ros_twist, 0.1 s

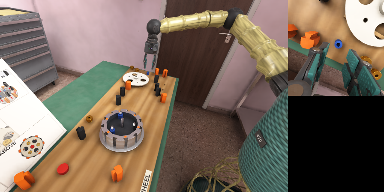R 706 -456 75, 0 0 -100, 98 20 0, 38. Camera 518 389 463, 18 -78 -60, -95 -30 10

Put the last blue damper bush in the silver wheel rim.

twist: {linear: {x: 0.006, y: 0.003, z: -0.114}, angular: {x: 0.00, y: 0.00, z: 0.00}}
gripper: {position: 0.038}
